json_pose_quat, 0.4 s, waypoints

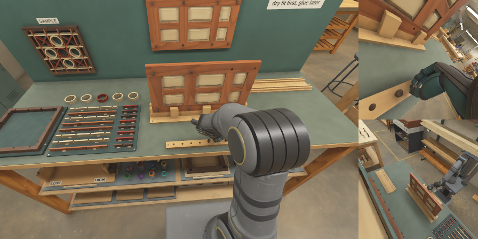R 428 -58 883, 0 0 -100, 49 -87 0, 7, tips 13 28 104, 20 47 105, 5 47 105. Base. Head -5 48. Camera 18 152 1493, 67 -6 -74, -9 -100 0
{"arm": {"position": [0.428, -0.058, 0.883], "rotation": [0.001, 0.968, 0.252, 0.001], "gripper": 0.007, "thumb": [0.013, 0.028, 0.104], "index": [0.020, 0.047, 0.105], "middle": [0.005, 0.047, 0.105]}, "base": [0.000, 0.000, 0.000], "head": [-0.086, 0.839]}

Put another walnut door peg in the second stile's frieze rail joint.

{"arm": {"position": [0.439, -0.063, 0.919], "rotation": [-0.041, 0.978, 0.201, 0.039], "gripper": 0.000, "thumb": [0.014, 0.034, 0.102], "index": [0.019, 0.043, 0.104], "middle": [0.005, 0.043, 0.103]}, "base": [0.000, 0.001, 0.000], "head": [-0.088, 0.839]}
